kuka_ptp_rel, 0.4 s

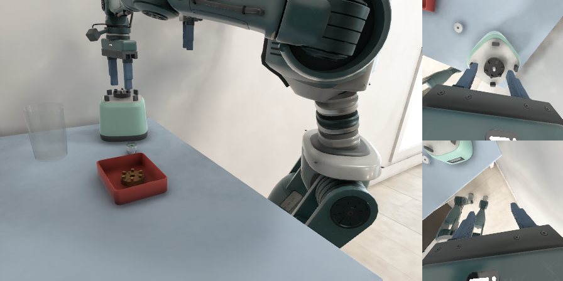R joints 105 47 -83 108 -75 104 -141, 416 -195 266, 0 0 -100, 40 -92 0, 77. L joints 100 0 -102 52 -75 87 -70, 563 -6 163, 0 1 -100, 86 -51 0, 64. Torso joints 421. Base. Camera 142 780 330, 17 -91 -37, -98 -20 4

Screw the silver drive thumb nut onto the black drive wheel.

R: PTP_REL {A1 0.11, A2 0.01, A3 0.07, A4 -0.11, A5 0.12, A6 0.13, A7 -0.07}
L: PTP_REL {A1 4.41, A2 11.50, A3 -3.19, A4 18.14, A5 2.47, A6 -2.86, A7 20.77}
L: GRIP(60.6)
SET_torso({t1 -1.4})
